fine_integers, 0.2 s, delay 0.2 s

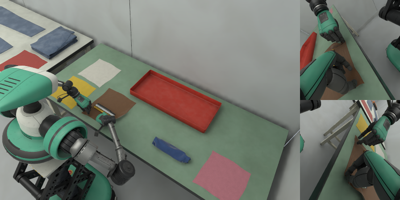R 354 -85 15, 28 2 -96, 5 100 3, 0, tips 10 41 124, 18 49 125, 6 45 63, -10 43 56, -22 42 51. L 358 90 22, 9 -2 -100, -2 100 -2, 16, tips 15 -25 124, 15 -68 126, 6 -44 74, -10 -40 66, -22 -39 59. Base. Camera -198 -805 1274, 55 36 -76, 58 -82 3
35418,-8470,1517,840,28607,372,0,985,4139,12361,1802,4872,12481,631,4490,6251,-973,4280,5572,-2179,4152,5081,35848,8990,2169,-388,30497,-322,1569,1453,-2513,12396,1520,-6785,12557,612,-4379,7440,-968,-4018,6618,-2173,-3914,5932,0,0,0

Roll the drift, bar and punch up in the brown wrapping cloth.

35409,-8467,1495,840,28607,370,0,1682,5924,11655,2027,3046,11576,633,4461,6313,-1024,4238,5581,-2143,4153,5081,35843,8703,1038,-363,30592,-124,1634,1414,-2535,12409,1465,-6812,12564,604,-4384,7401,-972,-3976,6598,-2117,-3931,5854,-7,-16,0
